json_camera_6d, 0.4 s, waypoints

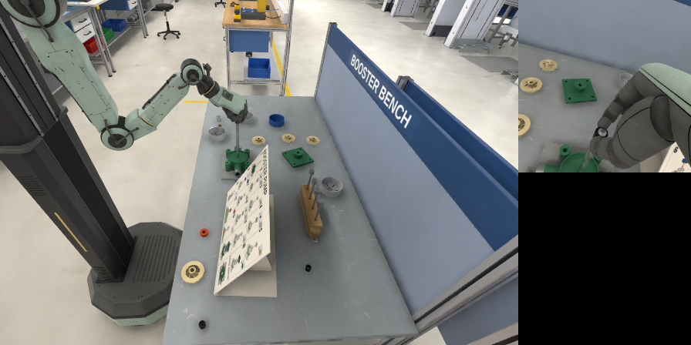R -91 -219 1039, 3 49 87, 98 16 -13, 4, tips 20 41 148, 21 73 150, 8 54 77, -13 52 68. Base. Camera 808, 4 -73 -68
{"arm": {"position": [-0.091, -0.219, 1.039], "rotation": [0.197, -0.857, 0.476, 0.980, 0.156, -0.125], "gripper": 0.004, "thumb": [0.020, 0.041, 0.148], "index": [0.021, 0.073, 0.150], "middle": [0.008, 0.054, 0.077], "ring": [-0.013, 0.052, 0.068]}, "base": [0.000, 0.000, 0.000]}

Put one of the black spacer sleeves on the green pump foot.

{"arm": {"position": [-0.094, -0.171, 1.083], "rotation": [0.205, -0.855, 0.476, 0.978, 0.162, -0.131], "gripper": 0.000, "thumb": [0.021, 0.047, 0.146], "index": [0.022, 0.067, 0.148], "middle": [0.008, 0.054, 0.077], "ring": [-0.013, 0.052, 0.068]}, "base": [0.000, 0.000, 0.000]}
